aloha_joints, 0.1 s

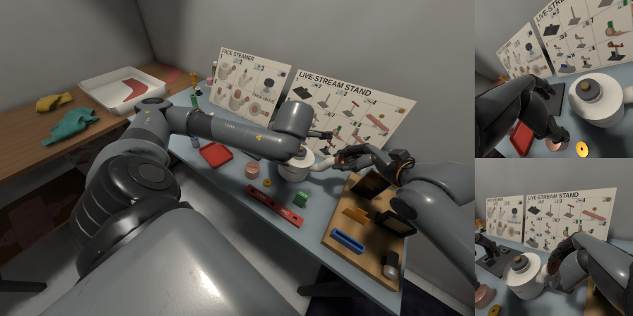R joints 45 51 -51 118 53 -45 75, 558 35 962, -15 67 -73, 98 22 0, 26, tips 17 23 123, 25 65 124, 6 66 124, -14 61 121. L joints 43 68 -50 138 41 -108 107, 492 211 948, 0 1 -100, -77 -63 0, 77, tips 17 0 124, 28 -93 125, 6 -94 125, -13 -40 67. Torso joints 607. Base. Head 42 50. Camera 107 53 1358, 48 43 -76, 67 -74 0
[0.749, 1.190, -0.865, 2.414, 0.709, -1.878, 1.868, 0.81, 0.017, 0.000, 0.124, 0.028, -0.093, 0.125, 0.006, -0.094, 0.125, -0.013, -0.040, 0.067, 0.789, 0.897, -0.890, 2.068, 0.933, -0.782, 1.312, 0.27, 0.017, 0.023, 0.123, 0.025, 0.065, 0.124, 0.006, 0.066, 0.124, -0.014, 0.061, 0.121, 0.607, 0.000, 0.000, 0.000, 0.739, 0.869]

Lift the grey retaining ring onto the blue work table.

[0.799, 1.174, -0.854, 2.381, 0.726, -1.793, 1.723, 0.81, 0.017, 0.000, 0.124, 0.028, -0.094, 0.124, 0.006, -0.094, 0.125, -0.013, -0.040, 0.067, 0.791, 0.899, -0.889, 2.071, 0.938, -0.784, 1.311, 0.11, 0.020, 0.040, 0.119, 0.024, 0.050, 0.120, 0.006, 0.061, 0.122, -0.014, 0.060, 0.121, 0.607, 0.000, 0.000, 0.000, 0.736, 0.867]
